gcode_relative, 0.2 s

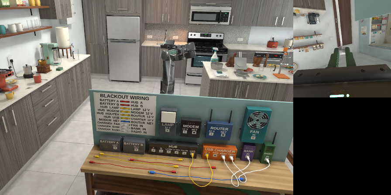R 424 1 590, 55 -82 -17, 83 56 0, 16. Base. Camera 2293 19 983, -91 -10 -40, -11 99 2

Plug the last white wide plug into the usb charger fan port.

G91 G1 X-0.9 Y-0.5 Z0.3 A0.0 B0.0 C0.0 S0.0
M100 (base) -10.8 -15.5 1.8
